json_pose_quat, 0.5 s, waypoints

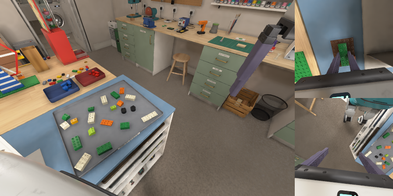R 410 -163 1188, 0 0 -100, 0 100 0, 128. L -65 800 830, 0 0 -100, -42 -91 0, 30. Base. Head 20 45. Camera 146 28 1368, 66 24 -71, 34 -94 0
{"right": {"position": [0.410, -0.163, 1.188], "rotation": [0.000, 0.000, 1.000, 0.000], "gripper": 0.128}, "left": {"position": [-0.065, 0.800, 0.830], "rotation": [0.000, 0.976, -0.216, 0.001], "gripper": 0.030}, "base": [0.000, 0.000, 0.000], "head": [0.348, 0.787]}

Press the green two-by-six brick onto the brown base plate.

{"left": {"position": [-0.065, 0.800, 0.813], "gripper": 0.000}, "head": [0.345, 0.786]}
